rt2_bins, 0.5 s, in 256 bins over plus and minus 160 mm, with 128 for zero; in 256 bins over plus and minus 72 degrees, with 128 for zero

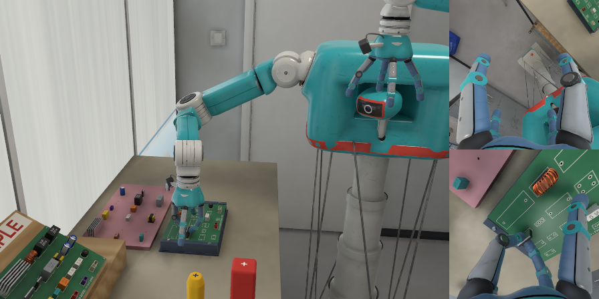R 342 -505 904, 7 -1 -100, -8 100 -1, 3, tips 0 -7 123, 90 0 114, 0 9 123, -88 0 115. L 350 -56 1304, 0 0 -100, 0 -100 0, 126, tips 0 73 123, 73 0 123, 0 -73 123, -73 0 123. Base. Camera 1305 -226 1512, -92 -17 -35, -19 98 2

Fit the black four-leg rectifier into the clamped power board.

0 128 128 127 128 128 128 229 128 121 129 128 128 129 128 133 129 126 128 127 128 128 128 128 128 128 0 128 128 128 128 128 128 128 128 128 128 128 128 128 128 128
